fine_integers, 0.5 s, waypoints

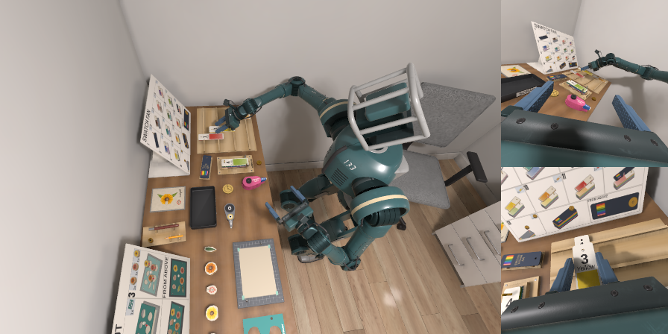R 582 -367 81, 75 0 -66, 0 -100 0, 41. L 361 104 186, 46 -89 -7, -88 -46 9, 110. Base. Camera 585 491 1004, -13 -54 -83, -99 12 7
58243,-36686,8054,28559,86,13019,4075,36059,10351,18612,16364,-8966,14416,11000,0,0,0

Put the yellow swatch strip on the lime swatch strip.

54263,-23728,7770,28616,137,12902,3274,36055,10359,18613,16366,-8968,14417,11000,-53,-14,-3
